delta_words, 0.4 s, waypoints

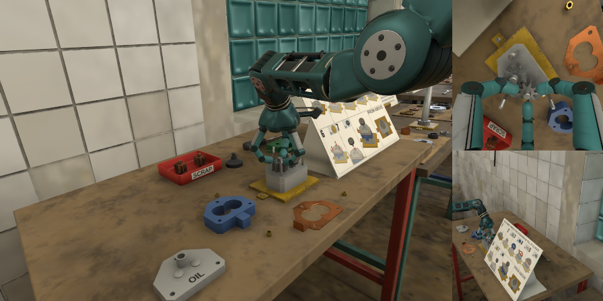R 115 275 645, 0 100 3, -44 3 -90, 33, tips 0 -25 137, 21 12 136, -22 12 136. Base. Camera 346, -3 34 94, 100 8 0

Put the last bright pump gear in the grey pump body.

R up 12 tipaway 0t500500500i501501500m499500500 B500500500
